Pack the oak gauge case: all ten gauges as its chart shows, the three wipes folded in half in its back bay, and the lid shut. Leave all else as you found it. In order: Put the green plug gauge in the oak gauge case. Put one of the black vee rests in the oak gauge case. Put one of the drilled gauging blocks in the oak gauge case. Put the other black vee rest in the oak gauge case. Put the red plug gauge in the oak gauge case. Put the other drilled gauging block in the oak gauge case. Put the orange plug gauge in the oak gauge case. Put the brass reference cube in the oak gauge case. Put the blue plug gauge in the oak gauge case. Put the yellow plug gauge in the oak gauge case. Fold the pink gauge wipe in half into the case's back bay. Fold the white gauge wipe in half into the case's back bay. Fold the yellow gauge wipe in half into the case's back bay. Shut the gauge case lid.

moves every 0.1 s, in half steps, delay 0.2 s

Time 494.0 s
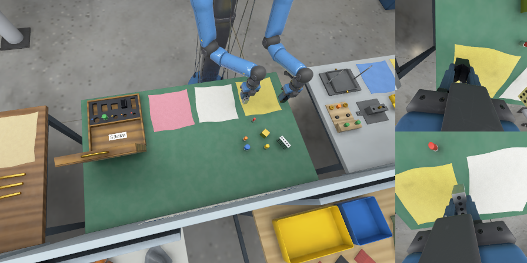C570 R590764404500600500402500479025e534725457 L650765405500600500402500479032e625727478

L498496502
R498496502
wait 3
B500498500
B499495500
B498491500
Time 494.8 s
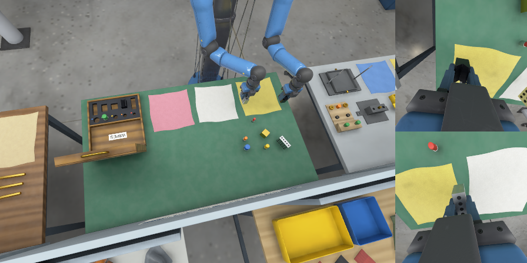C570 R590764404500600500402500479025e534725457 L650765405500600500402500479032e625727478

B498486500
B497480500
B496476500
B495472500
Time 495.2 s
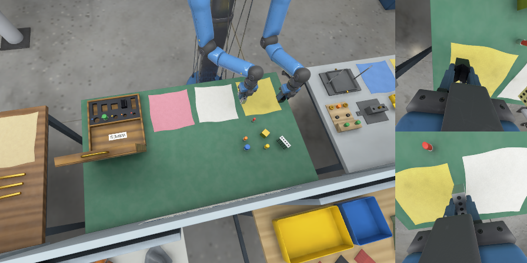C570 R586764404500600500402500479025e530725457 L646765405500600500402500479032e621727478

B495467500
B494463500
B494460500
B493457500
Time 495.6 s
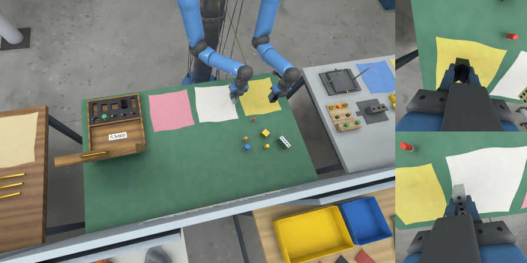C570 R572764404500600500402500479025e518725457 L632765405500600500402500479032e609727478

B492453501
B492450501
B492447500
B491445500
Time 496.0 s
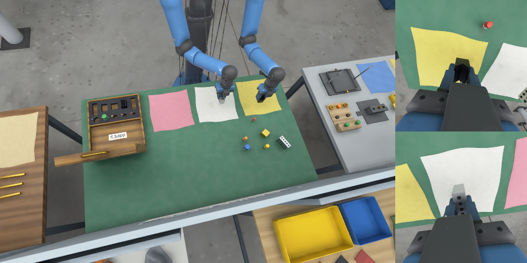C570 R555764403500600500402500479025e498725456 L615765404500600500402500479032e589727477

B490443500
B491442500
B491441500
B490440500
